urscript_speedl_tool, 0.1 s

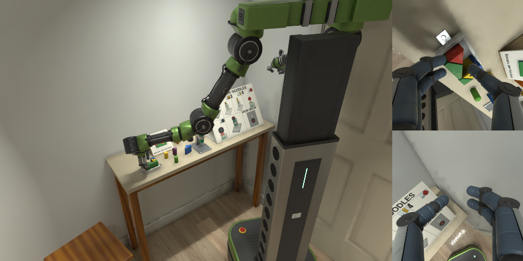R 482 570 1644, 12 64 76, 99 0 -16, 28, tips 0 -23 145, 12 22 147, -12 22 147. L -297 900 1186, 9 96 27, 8 -28 96, 34, tips 0 25 146, 12 -27 146, -12 -25 147. Base. Camera 1791, -2 51 86, 100 3 0

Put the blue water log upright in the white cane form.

speedl(in_tool([0.000, 0.000, 0.000, 0.00, 0.00, 0.00]), a=5) # right
rq_move(198) # right
set_thumb([0.000, 0.000, 0.000]) # right
set_index([0.000, 0.000, 0.000]) # right
set_middle([0.000, 0.000, 0.000]) # right
speedl(in_tool([-0.004, 0.003, -0.012, 0.00, 0.00, 0.00]), a=5) # left
rq_move(185) # left
set_thumb([0.000, 0.000, 0.000]) # left
set_index([0.000, 0.000, 0.000]) # left
set_middle([0.000, 0.000, 0.000]) # left
set_base([0.000, 0.000, 0.00])
